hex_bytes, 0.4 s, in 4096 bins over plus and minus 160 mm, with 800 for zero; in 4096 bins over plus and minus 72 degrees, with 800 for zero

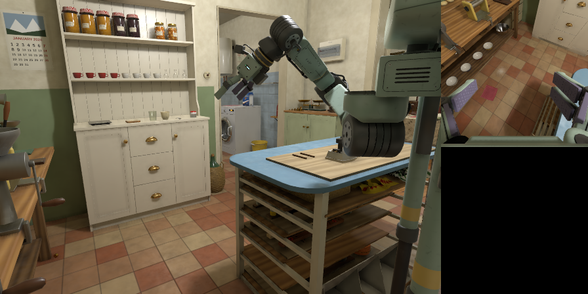R 20 19 817, -65 67 37, 49 0 87, 120. Base. Camera 1129, -1 22 98, 100 3 0

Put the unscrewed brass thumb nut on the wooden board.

80080080080080080000F9B9AB37FD
